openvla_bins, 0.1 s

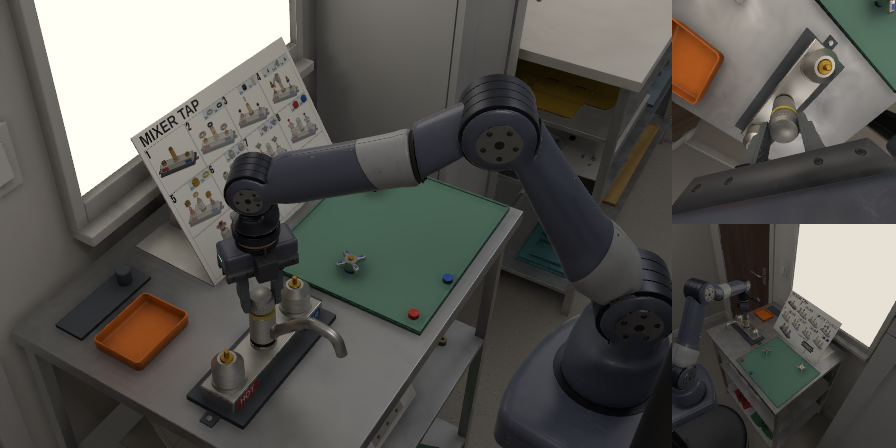R -115 115 1287, -1 76 65, 91 -26 32, 39. Base. Camera 1917, 1 -76 -65

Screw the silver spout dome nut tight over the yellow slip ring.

128 128 128 128 161 157 54 128 128 128
